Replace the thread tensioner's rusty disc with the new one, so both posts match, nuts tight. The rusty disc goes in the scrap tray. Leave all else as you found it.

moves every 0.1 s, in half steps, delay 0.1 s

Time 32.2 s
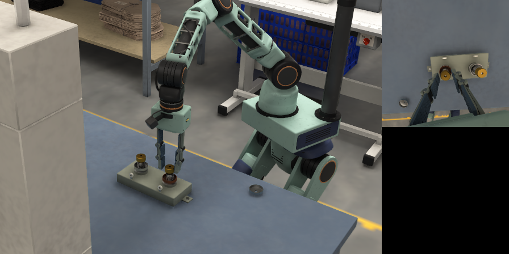C530 R494741616500600500408500538037e521649697

R500500500500552500500
R501500501500590500500
R500500500500608500500
R500500500499612499500
R500500500499610499500
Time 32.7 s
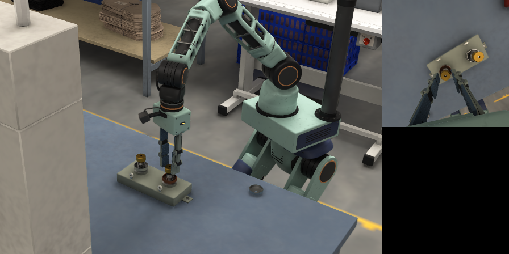C530 R494741616500600500443500582037e526646695

R501500501499612499500
R500500500499614499500
R500500500499614499500
R500500500500610500500
R500500500500610500500
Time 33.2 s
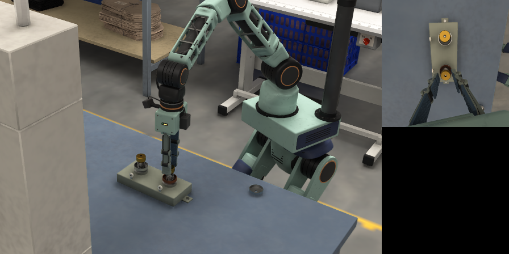C530 R494741616500600499543501590037e532643691

R500500500499612499500
R500500500499614499500
R500500500499612499500
R500500500499612499500
R500500500500612497500
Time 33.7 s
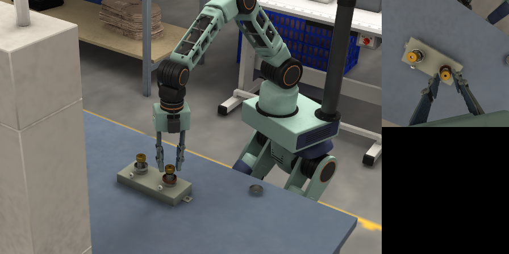C530 R494741616500600500600500509037e538641686

R500500500499612499500
R500502500500610500500
R500500500500612500500
R500500500499612499500
R500500500499614499500
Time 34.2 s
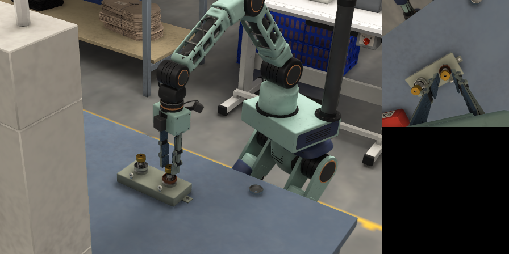C530 R494741616500600500558500419037e544640682

R500500500499612499500e512500489
R500502500499610499500
R500502500499610499500
R500500500500610500500
R500500500500614500500
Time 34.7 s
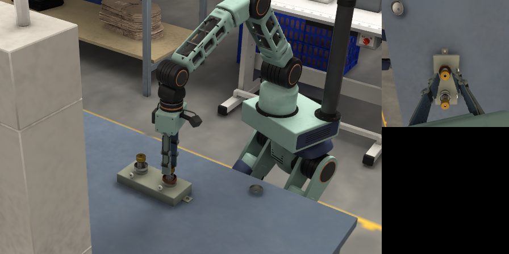C530 R494742616500600499459500409037e548640678

R500500500499612499500
R500500500499610499500
R500500500499612499500
R501500499499612499500
R500502500500606500500
